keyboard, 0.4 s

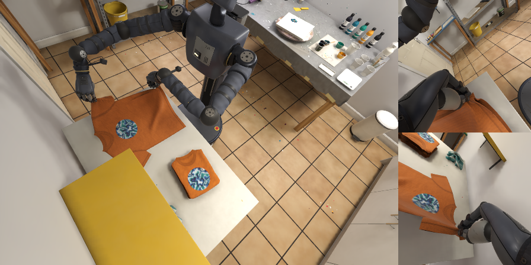R -450 840 585, -8 99 -8, 28 -6 -96, 0, tips 16 40 125, 23 51 126, 7 50 126, -12 47 122, -27 49 110. L -140 881 753, -2 100 3, 63 4 -77, 0, tips 14 -46 124, 22 -54 127, 3 -50 127, -12 -47 122, -28 -49 110. Base. Camera 1040, 12 89 45, 99 -13 0

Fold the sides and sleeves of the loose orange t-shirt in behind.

R> d8 r50 w6 k1 q3 j3 L> d3 r39 w14
